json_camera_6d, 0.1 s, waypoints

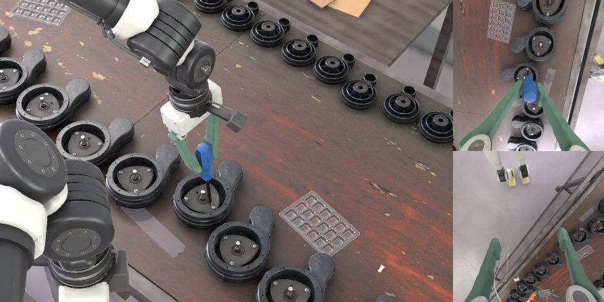R -154 216 905, -3 64 77, -12 -76 63, 124. L -45 11 1347, 8 61 79, -70 60 -39, 23. Camera 1241, 3 -64 -77
{"right": {"position": [-0.154, 0.216, 0.905], "rotation": [-0.993, 0.071, -0.097, -0.117, -0.764, 0.635], "gripper": 0.124}, "left": {"position": [-0.045, 0.011, 1.347], "rotation": [0.710, 0.522, -0.472, -0.699, 0.601, -0.388], "gripper": 0.023}}

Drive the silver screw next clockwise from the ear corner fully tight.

{"right": {"position": [-0.155, 0.216, 0.905], "rotation": [-0.993, 0.072, -0.098, -0.118, -0.763, 0.635], "gripper": 0.124}, "left": {"position": [-0.046, 0.011, 1.346], "rotation": [0.984, 0.077, -0.159, -0.157, 0.796, -0.585], "gripper": 0.000}}
